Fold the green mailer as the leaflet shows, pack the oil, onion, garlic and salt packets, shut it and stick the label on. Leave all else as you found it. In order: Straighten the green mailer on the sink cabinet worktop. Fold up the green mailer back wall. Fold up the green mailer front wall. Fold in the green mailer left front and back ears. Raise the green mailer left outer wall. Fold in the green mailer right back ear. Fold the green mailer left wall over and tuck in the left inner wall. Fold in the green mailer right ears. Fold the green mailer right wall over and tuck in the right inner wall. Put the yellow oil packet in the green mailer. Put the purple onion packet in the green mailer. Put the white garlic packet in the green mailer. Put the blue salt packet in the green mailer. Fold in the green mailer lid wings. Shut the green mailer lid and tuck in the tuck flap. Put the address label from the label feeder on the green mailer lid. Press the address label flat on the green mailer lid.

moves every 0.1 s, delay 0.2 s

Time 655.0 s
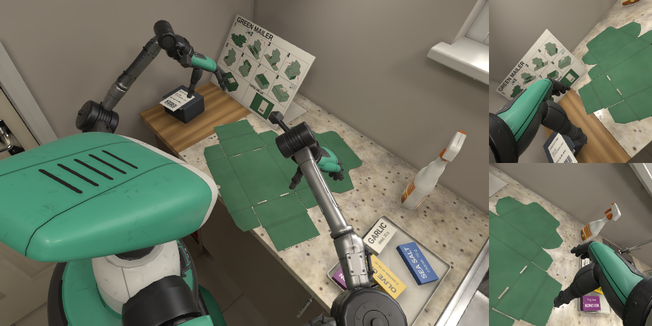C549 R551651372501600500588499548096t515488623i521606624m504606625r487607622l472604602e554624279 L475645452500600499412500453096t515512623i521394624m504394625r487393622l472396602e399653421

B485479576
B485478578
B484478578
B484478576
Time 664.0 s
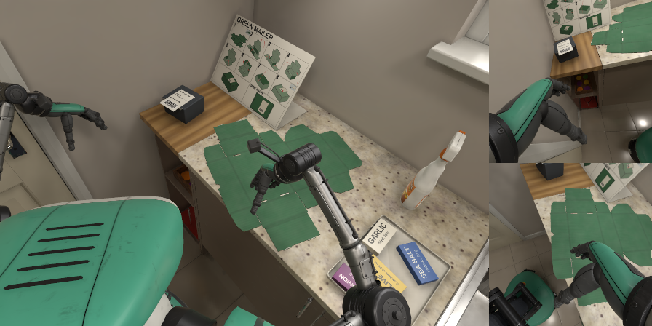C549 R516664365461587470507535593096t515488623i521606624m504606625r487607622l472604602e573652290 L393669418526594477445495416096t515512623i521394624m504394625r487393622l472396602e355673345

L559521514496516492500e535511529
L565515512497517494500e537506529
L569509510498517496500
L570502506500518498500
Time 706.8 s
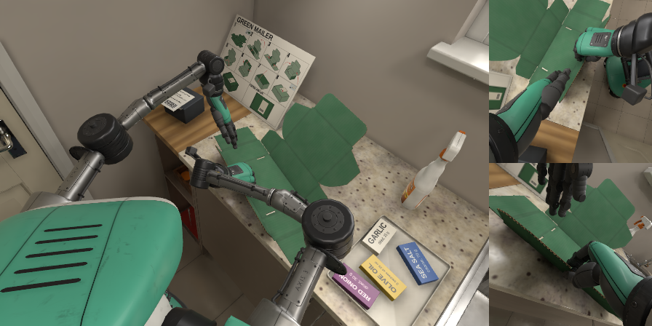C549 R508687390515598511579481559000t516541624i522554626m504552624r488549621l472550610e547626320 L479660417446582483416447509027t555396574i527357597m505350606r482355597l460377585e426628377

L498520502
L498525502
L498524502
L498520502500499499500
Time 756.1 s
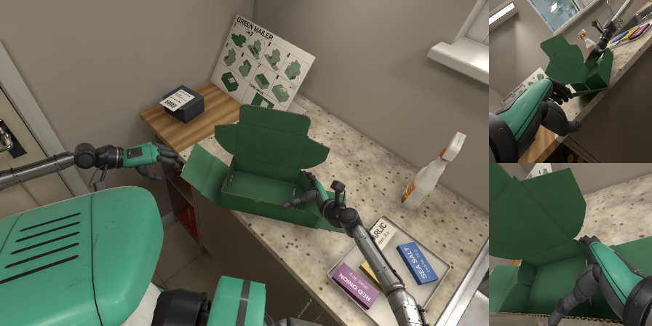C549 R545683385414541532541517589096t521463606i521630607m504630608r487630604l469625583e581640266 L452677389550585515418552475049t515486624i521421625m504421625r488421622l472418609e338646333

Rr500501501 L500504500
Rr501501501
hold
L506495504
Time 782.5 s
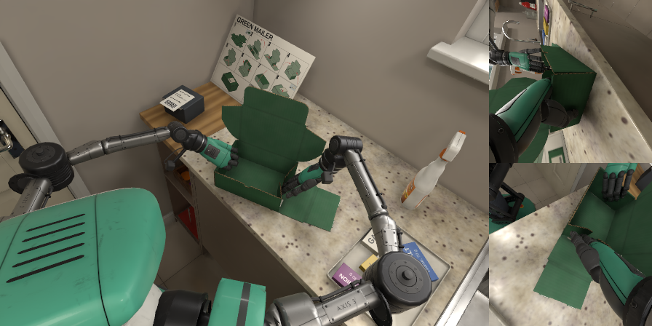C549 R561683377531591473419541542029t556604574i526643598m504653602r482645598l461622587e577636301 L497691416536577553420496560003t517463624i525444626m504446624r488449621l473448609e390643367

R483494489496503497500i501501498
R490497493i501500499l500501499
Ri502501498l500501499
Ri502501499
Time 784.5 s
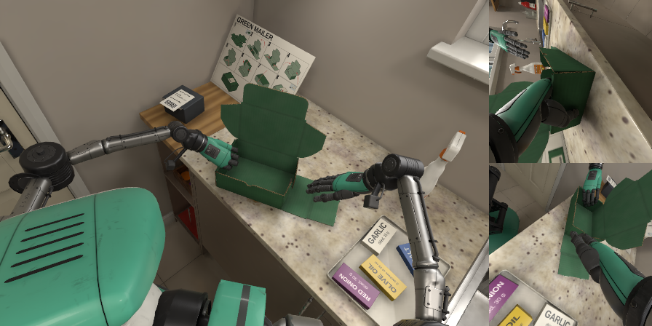C549 R578668353513599490428517567030t556604574i527644596m504654601r482645597l461620589e580637262 L497690417536577553420496560003t518463624i525443626m504447624r488449621l473448609e390643367

R534527469508507509500 L497504501497501494500
R531531472507506508500 L498505501497500494500
R526536477506505507500 L498505501497500493500
R514543488504503505500 L497505501497501493500
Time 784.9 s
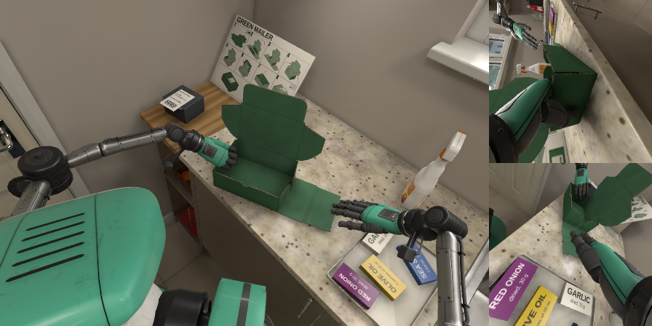C549 R591677340500600501434499575030t556604574i527644596m504654602r482645597l461620588e577639248 L496690417542576550420504560003t517463624i525444626m504446624r488448622l473448609e388647366

R502547499 L497505501497501493500
R498532503
R499512502
L500505499500500500500
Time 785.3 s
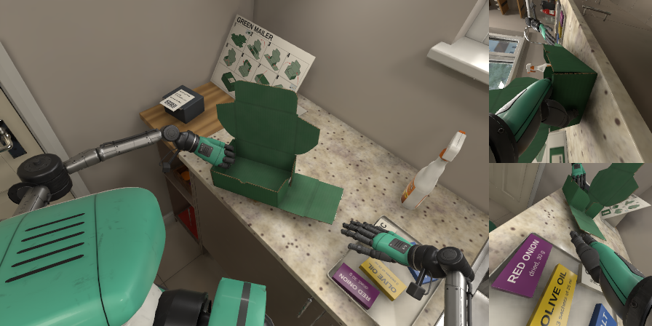C549 R596697334493599508438489578030t556604574i527644596m504654602r482645597l461620588e575641244 L495690417550573547421516560003t517463624i525444626m504446624r488448622l473448609e385653365

hold
hold
hold
hold
R500499500 Lt503469485i495518492m501508496r500506497
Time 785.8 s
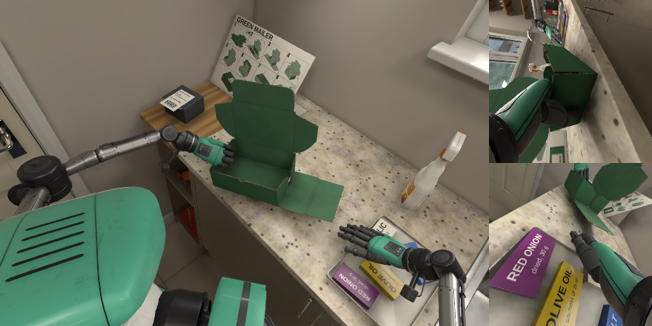C549 R596698335493599508438489578030t556604574i527644596m504654602r482645597l461620588e575641244 L495690417550573546421516560003t517463624i525444626m504446624r488448622l473448609e385653365

hold
hold
hold
R489508503500501500500e499504497
R478514507500502500500
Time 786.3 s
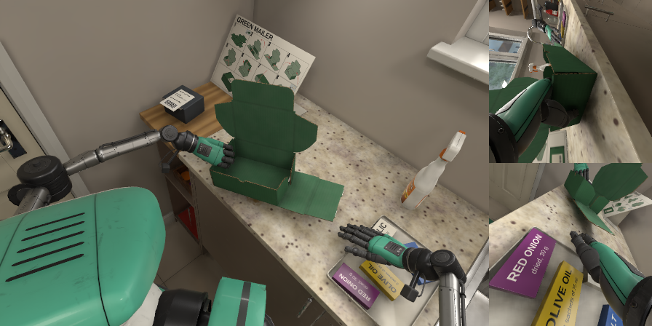C549 R596698335493599508438489578030t556604574i527644596m504654602r482645597l461620588e575641244 L495690417550573546421516560003t518463624i525444626m504446624r487448621l473448609e385653365

R477510514
R481504519
R483501522 L502505499501500503500
R484498522500500499500 L503505498503500506500
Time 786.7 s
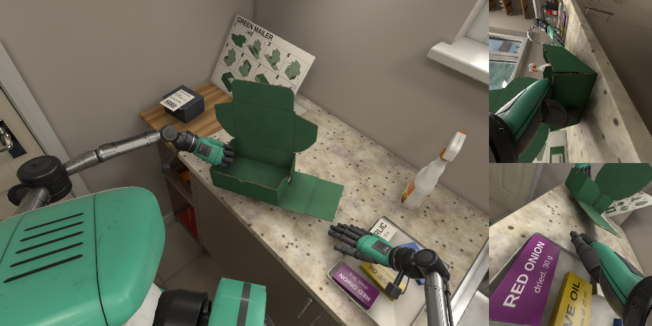C549 R590702338493599508439489579030t556604574i527644596m504654602r482645597l461620588e575641244 L495690417550573546421516560003t518463624i525444626m504446624r487448621l473448609e385653364

R488491513498499498500 L504505498503500508500
R492482504497498498500 L504505498503500508500
R492473503497498498500 L503506498504500508500e506487503
R491468506498498498500 L504506498504500508500e508487503
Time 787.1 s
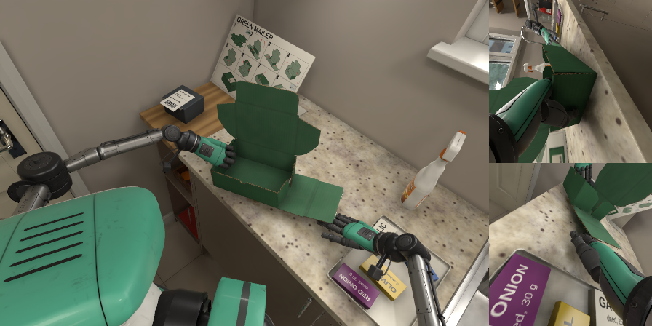C549 R583699346495600506438492578030t556604574i527643596m504654602r482645597l461620588e577640248 L496690417544575549420507560003t518463624i525444626m504446624r487449621l473448609e387648366

R486467509498498498500 L504508498503501508500e509489503
R481468512498498498500 L504509498502501507500
R477470514497498498500 L503509498501500505500
R474473515497498499500i500501500 Lm500505498r501501500
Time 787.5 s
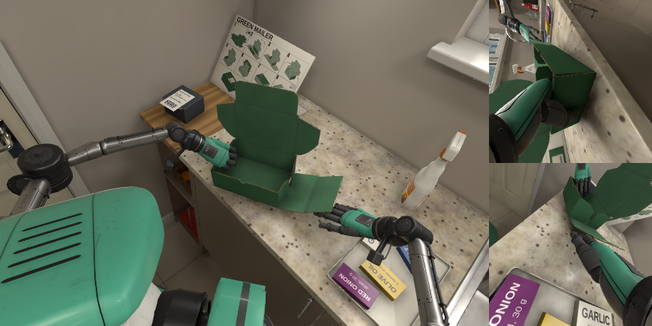C549 R578685349498600503436497577030t556604574i527643597m504654602r482645597l461620588e578639251 L496691417537576554420496560003t518464624i525444626m504448623r488452620l473448609e390643367

R470478517497498499500
R469483518498498498500
R470489517498498498500i500501498 L502509499
R473494515498498498500i500498502
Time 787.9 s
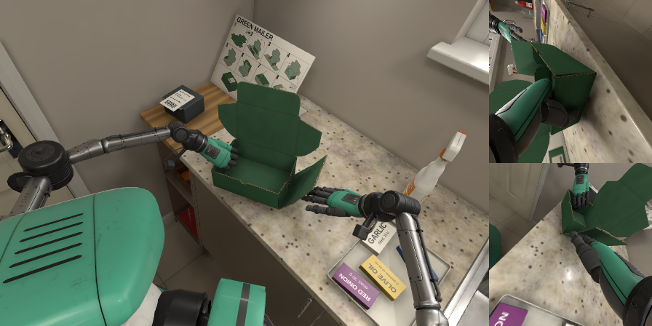C549 R568675354500600499434501575029t556604574i526643598m504653602r482645597l461620588e579638257 L496691417535576555420494560003t518464624i525444626m504448624r488451620l473448609e390642367

R476498513i500501498
R479500511499499499500i500501499
R487501508
R497502503m502504495
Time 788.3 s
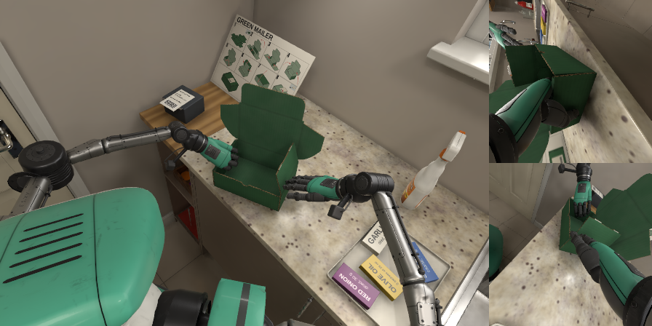C549 R556672360503600496433505574028t556604574i526642598m503651605r482645597l461621588e581637265 L497691416535576555420493560003t518464624i525444626m504448624r488451621l473448609e391642367

R516503494500500501500m502504495 Lr500504498
R532505485501501502500m502504496
R538509482502502503500m502501499
R536514484502502502500
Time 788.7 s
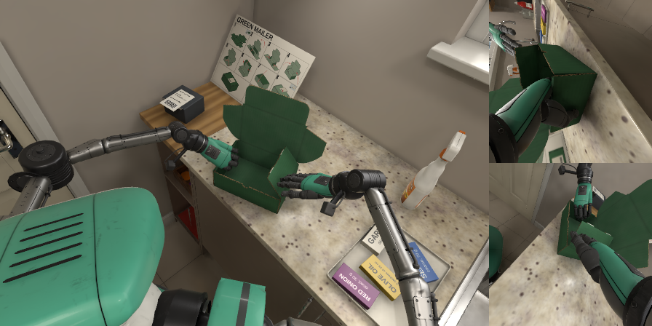C549 R555672361503600496432505573030t556604574i526644597m504654601r482645597l461621588e581637266 L497691416535576555420493560003t518464624i525444626m504447624r488450621l473448609e391642367

R533520486502502502500m501500500e496505480
R530524487502502502500m500500501e497507483
R532519482502501501500m499499502
R534510475501501501500m499498502
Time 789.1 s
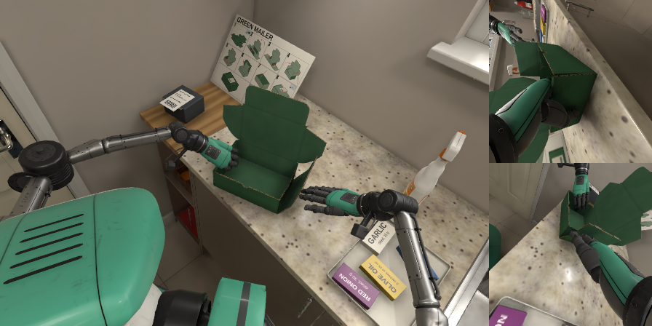C549 R572679352499600500435499576031t556604574i526644597m506655600r482645597l461621588e578639253 L497691416535576555420493560003t517464624i525444626m504447624r487450621l473448609e391642367

R536502467m499500500
R534494467m500500499
R521495480500500500500m500499500
R507498494m500499501 Li495517492m500506496r501505498
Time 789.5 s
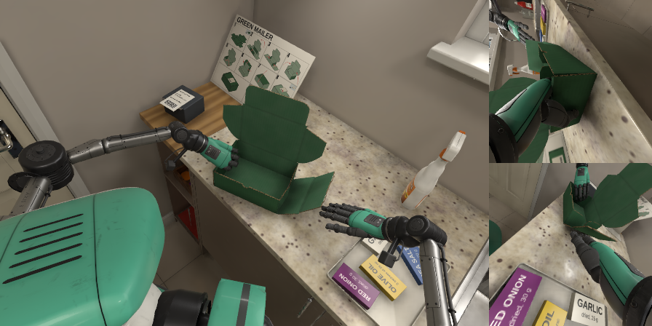C549 R586682339498600502436497577030t556604574i526644597m504655601r482645597l461621588e575640244 L497691416535576555420493560003t518464624i525444626m504447624r487450621l473448609e391642367

hold
hold
hold
hold
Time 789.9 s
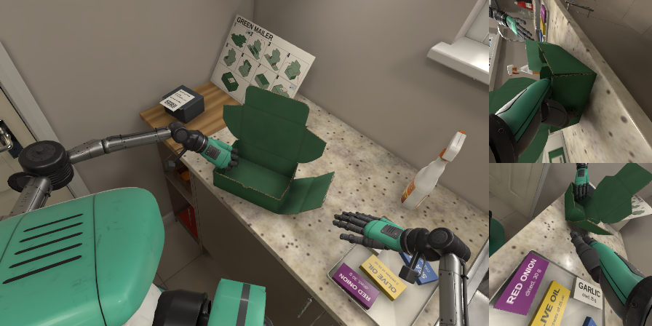C549 R589681335498600503436497577030t556604574i526644597m505654602r482645597l461621588e574640243 L496691416534576554420493560003t517463624i522444626m503447624r487450621l473448609e391642367

R501501502
hold
R501501502
hold
R501501501
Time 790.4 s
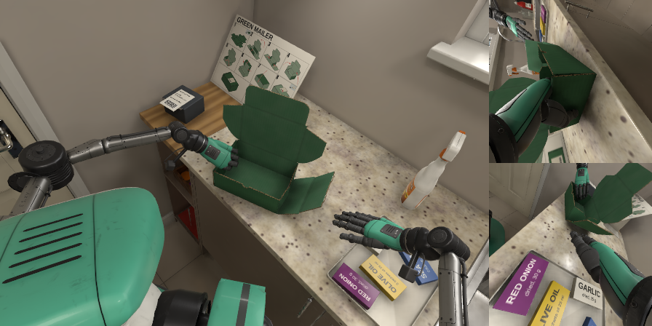C549 R590681336498600502436497577030t556604574i526644597m505654602r482645597l461621588e575640243 L496691416534577554420493560003t516463624i521444625m503447624r487450621l473448609e391642367

Lt504468484i499516493m501506497r501506497
Rt503498501i500498502l500500499
Rt518481511i498490510m500493506r500498502
Rt521453530i497482517m500479516r502489511l501499501
Rt500425543i496474520m499467519r503478517l505495505
Rt456411539i496474516m499467514r504473518l508493507
Rt441430521i498481510m500477508l508491507
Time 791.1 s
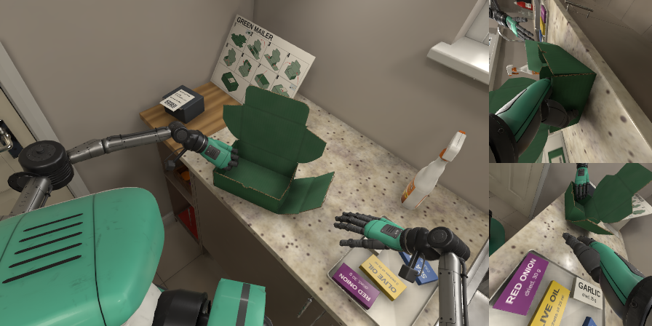C549 R590681336498600502436497577039t573586586i525634607m505645610r483642601l461619591e575640243 L496691416534577554420493560003t516463624i521444626m503446624r487450621l473448609e391642367

Rt460461504i499490504m500486503r502483507l505494505
Rt484482497i500496502
Rt492493498l502497503
Rl502497502
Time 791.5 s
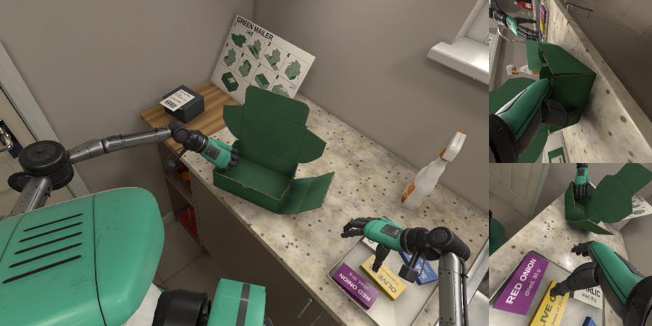C549 R590681336498600502436497577096t522493625i521607624m504608625r487610620l470608600e575640243 L496691416534577554420493560003t516463624i521444626m503446624r487450621l473448609e391642367

hold
R496501507503501503500t498505501i500494501m500494500r500494500l500496502
R488501517508502507500t499511501i500489501m500488500r500489500l500492504
R483501523512503510500t499512501i500488501m500487500r500488500l500492504
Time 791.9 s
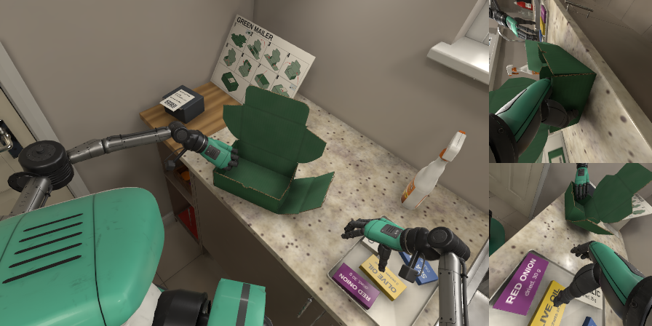C549 R589681336497600503436496577096t516488623i521606624m504606625r487607622l472604602e575640243 L496691416534577554420493560003t516463624i521444626m503446624r487450621l473448609e391642367

R481501525514503511500t500512500i500488500m500487500r500488500
R481502525514503512500t500511500i500488500m500488500r500488500l501494503
R481502525514503512500t500511500i500488500m500488500r500488500l501491503
R481501525514503511500t500504500i500498500m500499500r500494500l500490502
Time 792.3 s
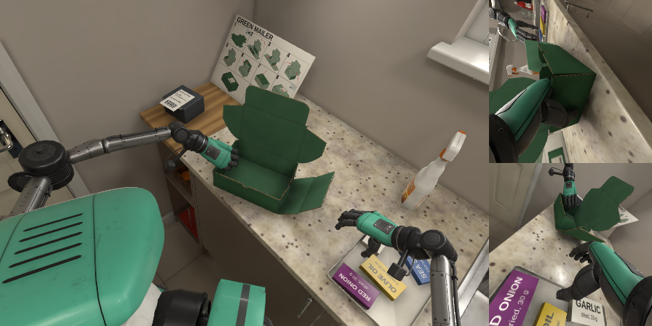C549 R581681346484596521441473576071t515504625i521590625m504590625r487591622l472596607e575642243 L496691416534577554420493560003t516463624i521444626m503446624r487450621l473448609e391642367

R480500526513503511500t501514499i500494500m500497500r500495500l500490501
R480495525510502508500t500502500i500497500m500497500l500497500 Li499515494
R482487522505500504500i500499500m500499500l500498500
R481482520502496501500t500512498i500492499m500495499
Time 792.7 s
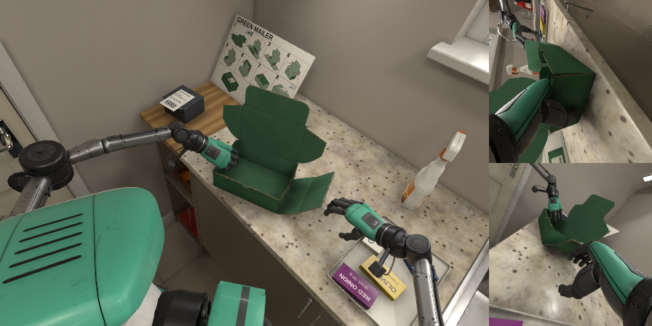C549 R574681357472588539449452571056t515513625i521583625m504584625r487582622l473584609e575644245 L496691416534577554420493560003t516463624i521444626m503446624r487450621l473448609e391642367

R479480520501493501500t499500500i500499500m500498500
R477480520501491501500t500498500
R476483520501490501500m500501501
R474488521501489501500
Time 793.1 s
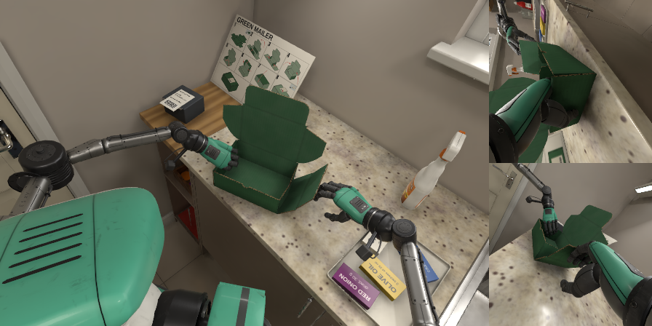C549 R565674366466584542448446566040t515521624i521576625m504578625r487580622l473582609e578643251 L496691416534577554420493560003t516463624i522444626m503446624r487450621l473448609e391642367

R472493523501489501500i500501500
R473498522501490501500m500501500
R477502520501490501500
R481506518500490501500
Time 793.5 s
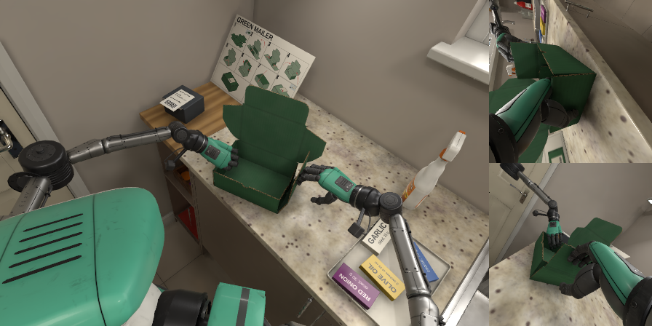C549 R553668375459583537438445556049t515515624i521578625m504579625r487580622l473582609e581640264 L496691416534577554420493560003t516463624i522444626m503446624r487450621l473448609e391642367

R483509516499491500500
R484512514498493497500i500502500e499493525
R486515513498496493500e498492520 Lm501505498
R490514511499499489500
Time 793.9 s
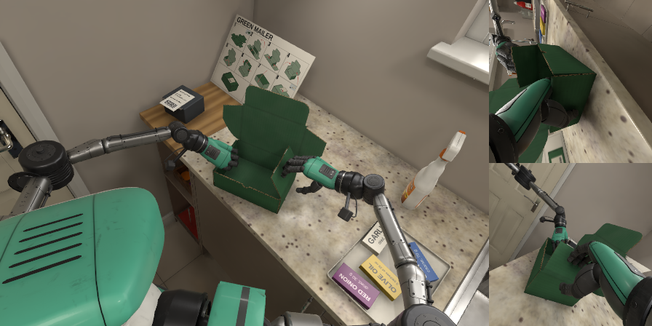C549 R544669382453583530431444546049t515515624i521578625m504580625r487580622l473582609e581637277 L496691416534577554420493560003t516463624i522444626m503446624r487450621l473448609e391642367

R494513506500501487500i499503500
R497510504501503487500
R498509504501503487500
R499508504500502487500m500499500
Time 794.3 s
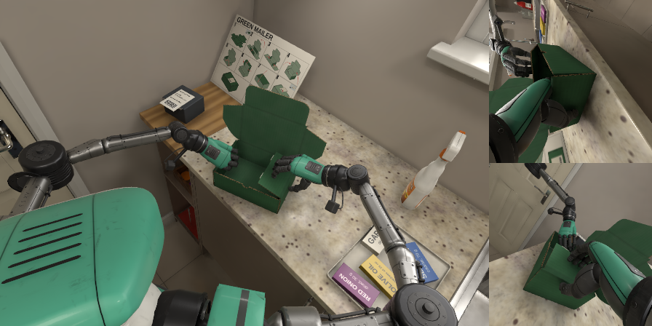C549 R540675386465590527422456545050t515515624i521580625m504580625r487580622l473582609e581635283 L496691416534577554420493560003t516463624i522444626m504446624r487450621l473448609e391642367

R500507505500500487500
R501507505499500487500i501499500
R501507505499500487500
R501507504499499487500i501498501 Lt503469485i499514494m501506497r502507496
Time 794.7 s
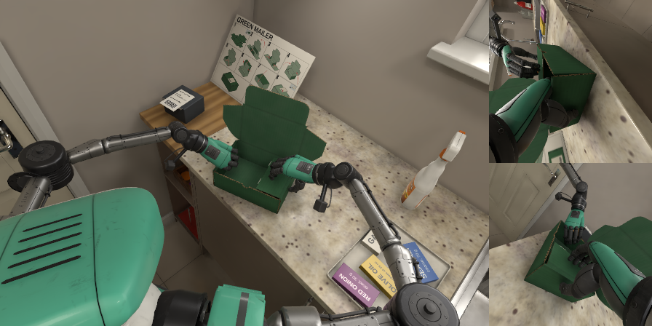C549 R540678387483595528416471547051t515515624i520581625m504580625r487580622l473582609e581633283 L496691416534577554420493560003t516463624i522444626m504446624r487449621l473448609e391642367

R501507503499499488500
R501507503499500489500i500498500
R501508503499500489500i499497500 Li498513495m500507497r501506497
R501508503499499489500
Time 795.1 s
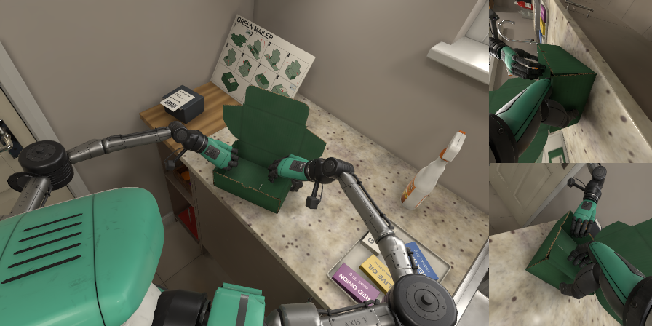C549 R540681389501596526412488546050t515515624i522581626m504579625r487580622l473582609e580631286 L496691416534577554420493560003t516463624i523443626m504446624r488449621l473448609e391642367

R502507503499499490500e496492508
R503508503499499490500
R504509502499499490500
R505510501498500490500i500498499
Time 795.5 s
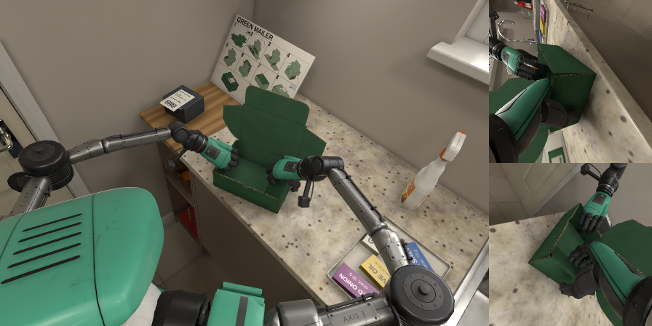C549 R541684389518595525411505546050t515515624i521580626m504579625r487580622l473582609e579628290 L496691416534577554420493560003t516463624i522443626m503446624r488449621l473448609e391642367

R506509501498500491500
R507509501499499491500i500498499
R508508501501499492500i500498500
R509506500503499493500
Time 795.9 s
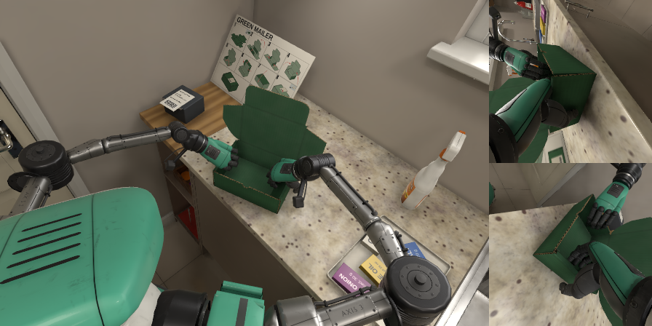C549 R543687389530593523412517545049t515515624i521579625m504579625r487580622l473582609e578627292 L496691416534577554420493560003t516463624i522443626m503446624r488449621l473448609e391642367

R509504499505498494500
R509504499506498496500
R509504498507498497500 Lt504469485i498515494m501506497
R509503499506499497500i501493500
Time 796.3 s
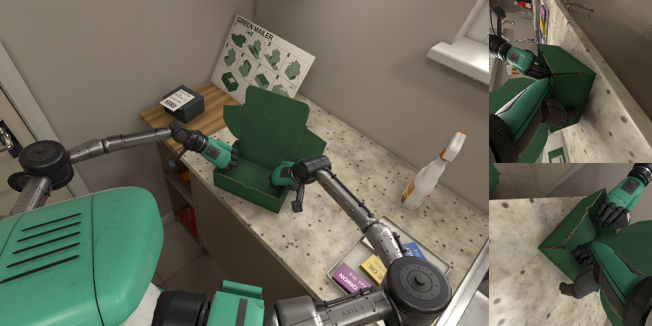C549 R546688389539587529413524544052t515515624i521583625m504581626r487580622l473582609e579628290 L497691416534577554420493560003t516463624i522443626m503446624r488449621l473448609e391642367

Ri501491500
Ri501489500m500496499
Ri500487500
Ri500486500m500495499
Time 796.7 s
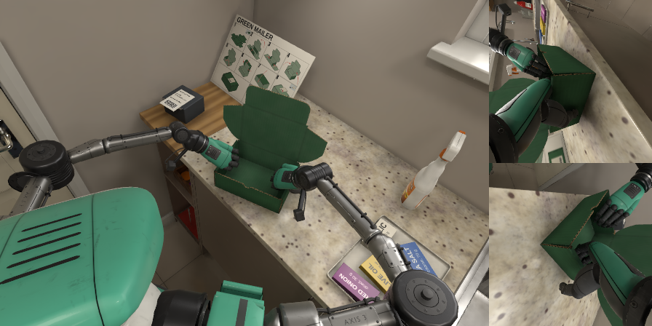C549 R548688389541584536413523544054t515515624i521586625m504582626r487580622l473582609e580629287 L497691416534577554420493560003t516463624i522443626m504446624r488449621l473448609e391642367

R505504500499500501500t500505500i500497500m500499500r500495500l500496500
R505504499499500505500i500499500
R505504499499500507500i499500500m501500500r500495500l500496500
R504504499499499508500t500504500i500499500m500499500r500499500l500496500
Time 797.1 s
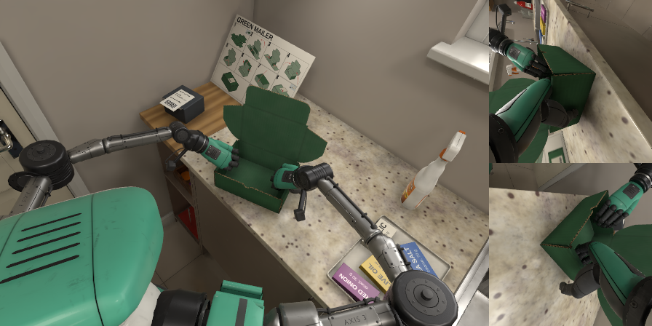C549 R548688389539585536413522543052t515517624i521586625m504582625r487577622l473580609e580629287 L497691416534577554420493560003t516463624i522443626m504446624r488449621l473448609e391641367

R504504499498499509500i500499500m500499500r500499500l500496500
R503503499498499509500t500503500m500499500l500496500
R503503499498499508500t500503500r500499500l500495500
R502503499498499508500t500503500i500499500m501499500r501499500l500495500
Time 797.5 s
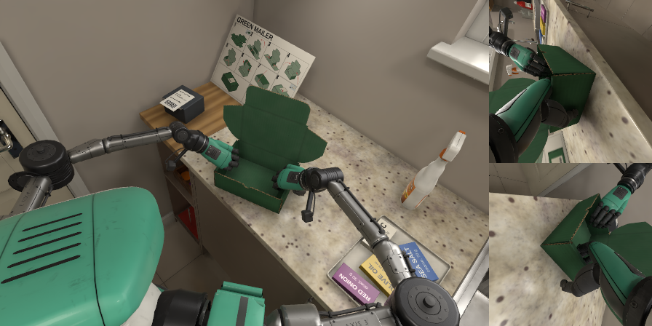C549 R548689388527589535410511542049t515521624i521587625m503584626r487578622l472575609e581631284 L497691416534577554420493560003t516463624i522443626m504446624r488449621l473448609e391641367

R501503500496499508500t500503500l500495500 Lm500507496
R501503500495500508500t500503500r501499500l501500500
R500503500494501507500t500503500l501501500
R500503500492501506500t500503500 Lm501506498
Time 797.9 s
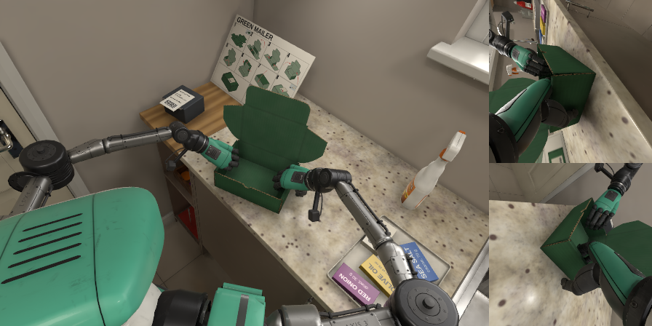C549 R548689388515594532409500540045t515525624i521586625m504583626r488579622l472571609e581632285 L497691416534577554420493560003t516463624i522443626m503446624r488449621l473448609e391642367

R499503500491501505500t500503500
R499503501491501504500t500503500l501500500
R499503501491501503500t499503500
R499503501491501503500t499503500
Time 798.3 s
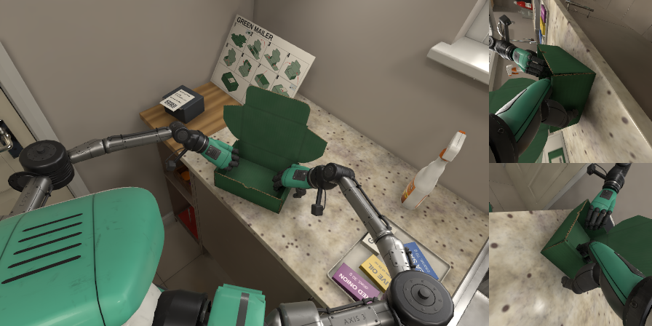C549 R547690387508597521409498541041t516529624i521586625m504583626r488579622l472574609e580632289 L497691416534577554420493560003t516463624i522443626m503446624r488449621l473448609e391641367

R499503501492501503500r500499500l500501500
R498503501492501503500t500502500
R498502501491501502500t500502500
R499502501491501503500t500502500l500501500
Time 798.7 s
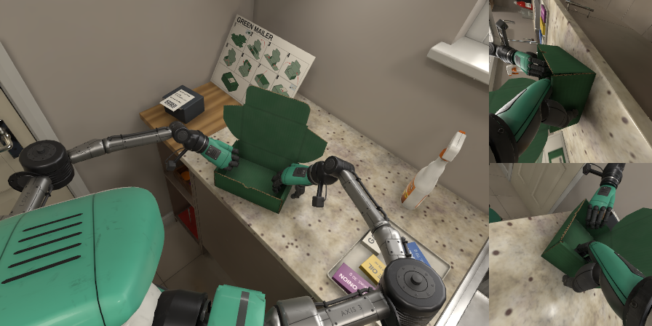C549 R546691387504599511409499542038t515532624i521586625m504583626r488580622l473575609e579631292 L497691416534577554420493560003t516463624i522443626m503446624r488449621l473448609e391641367

R499502501493501502500t500503500r500499500
R500502501497501501500
R500501500500500502500t500503500l500501500
R501500500502500505500t500503500 Lt505470486m501507497r500506497
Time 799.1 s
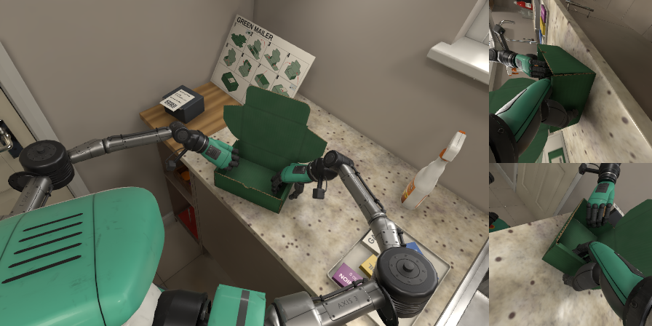C549 R545692386501600500410501544035t515534624i521586625m504583626r487580622l473576609e577630297 L497691416534577554420493560003t516463624i522443626m503446624r488449621l473448609e391641367

R501499501503500507500
R502499501503501507500t500503500r500499499l500501500
R502500501502501506500t500503500
R501500501501500503500t500503500r500499500
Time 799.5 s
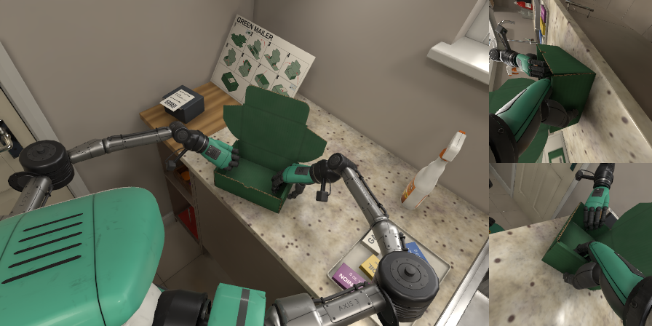C549 R545691386493600503410492543032t515537624i521586625m504583626r487580622l473577609e578632296 L497691416534577554420493560003t517463624i522443626m503446624r487449621l473448609e391642367

Rt500500499r501500500l500503500
Rt501513495i500491500m500495499r500498500
Rt503527487i500483499m500491498r500496499l500501500
Rt505535479i500479497m500488497r500494499l500499500
